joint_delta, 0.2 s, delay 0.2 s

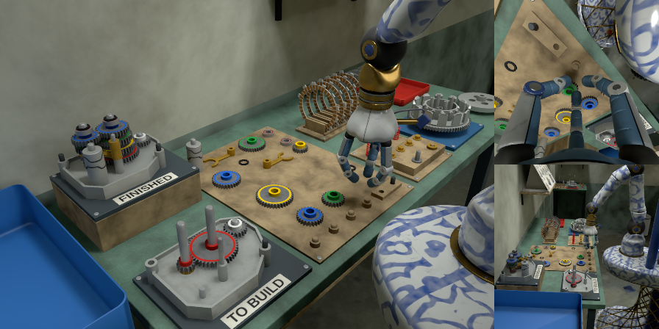R joints -11 3 2 142 1 35 -113, 324 61 73, 0 1 -100, -57 82 1, 21, tips 0 -18 147, 16 9 146, -16 9 146. Torso joints 498. Base. Camera -231 552 528, 79 -34 -51, -42 -91 -3

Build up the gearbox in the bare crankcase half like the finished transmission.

R606542426474498486308500t500500500i500500500m500500500 B500500500
